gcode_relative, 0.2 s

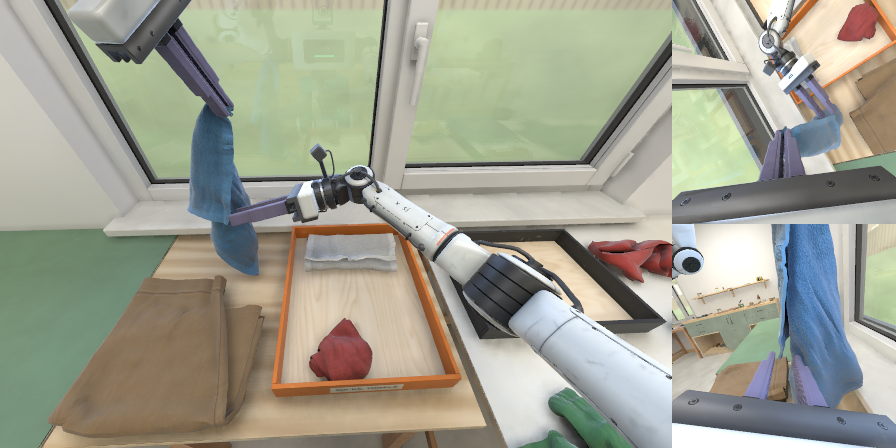R 546 201 209, -12 97 -22, 93 3 -36, 33. L 578 187 416, 45 -19 -87, -80 33 -49, 4. Base. Head 0 41. Camera 154 0 530, 75 0 -66, 0 -100 0

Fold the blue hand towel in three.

T1 G91 G1 X-0.3 Y4.7 Z-0.7
T2 G91 G1 X0.0 Y0.0 Z0.0 A0.0 B0.0 C0.0 S0.0
